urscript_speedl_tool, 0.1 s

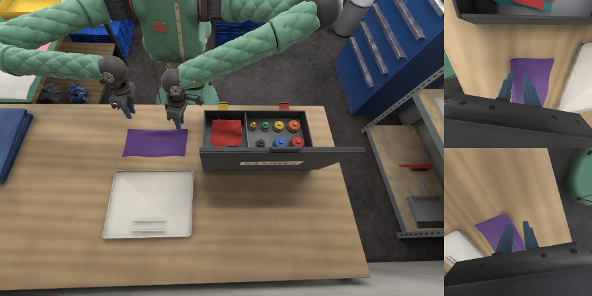R -351 752 501, -3 98 -17, 21 17 96, 22. L -142 753 457, -4 99 -16, -21 -17 -96, 22. Base. Camera 825, 4 91 42, 100 -4 0

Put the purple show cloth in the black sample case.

speedl(in_tool([-0.041, 0.010, -0.004, -0.11, 0.05, 0.63]), a=5) # right
rq_move(204) # right
speedl(in_tool([-0.014, 0.108, 0.007, 0.10, -0.08, 0.63]), a=5) # left
rq_move(204) # left
set_base([0.000, 0.000, 0.00])
